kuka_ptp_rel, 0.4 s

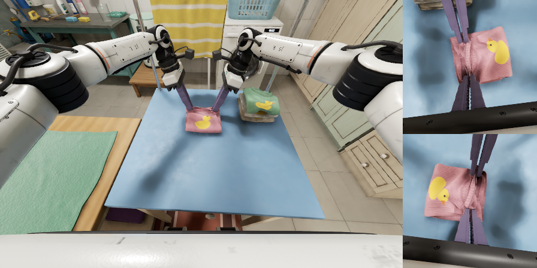R joints 94 13 -102 47 -60 78 -58, 596 -62 835, -8 33 -94, 100 -2 -10, 4. L joints 92 8 -97 38 -64 84 -64, 600 52 838, -12 -32 -94, -99 6 10, 5. Torso joints 266. Base. Head 0 52. Camera 145 0 1227, 61 0 -79, 0 -100 0

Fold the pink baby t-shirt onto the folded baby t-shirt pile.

R: PTP_REL {A1 -0.88, A2 -2.28, A3 0.35, A4 -5.25, A5 0.39, A6 1.53, A7 -2.44}
R: GRIP(14.1)
L: PTP_REL {A1 -0.77, A2 -2.59, A3 0.14, A4 -5.65, A5 0.06, A6 1.03, A7 -2.79}
L: GRIP(13.7)
